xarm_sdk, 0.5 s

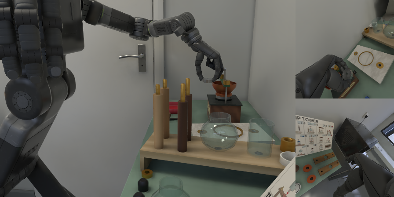R 288 -501 349, 0 0 -100, 50 -87 0, 96, tips 15 -12 123, 21 106 124, 4 106 125, -13 107 122, -28 104 102. L 514 192 199, -1 0 -100, -96 28 1, 31, tips 15 -25 124, 24 -71 125, 7 -70 125, -10 -42 56, -22 -42 51. Base. Camera 440 -759 377, -15 95 -26, 99 15 -3
right.set_servo_cartesian([287.6, -500.6, 348.6, -179.8, 0.0, 30.1])
right.set_gripper_position(850)
right.move_thumb(15.0, -12.0, 123.1)
right.move_index(21.1, 105.6, 124.2)
right.move_middle(4.0, 106.3, 125.3)
right.move_ring(-12.5, 106.7, 121.6)
right.move_little(-28.1, 104.4, 102.2)
left.set_servo_cartesian([514.4, 192.3, 198.6, 179.6, 0.1, -106.1])
left.set_gripper_position(271)
left.move_thumb(15.3, -24.7, 124.1)
left.move_index(24.2, -70.8, 125.3)
left.move_middle(6.7, -69.8, 125.1)
left.move_ring(-9.7, -42.0, 56.2)
left.move_little(-21.9, -41.7, 51.2)
base.move(0.0, 0.0, 0.0)

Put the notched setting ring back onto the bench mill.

right.set_servo_cartesian([287.6, -500.6, 348.3, -179.8, 0.1, 30.1])
left.set_servo_cartesian([581.8, 271.9, 258.5, 179.6, 0.1, -106.1])
left.set_gripper_position(139)
left.move_thumb(17.0, -40.7, 120.0)
left.move_index(23.2, -61.2, 123.2)
left.move_middle(6.2, -63.1, 123.1)
left.move_ring(-9.8, -41.5, 56.7)
left.move_little(-21.6, -41.7, 51.2)
base.move(0.0, -0.1, 0.0)
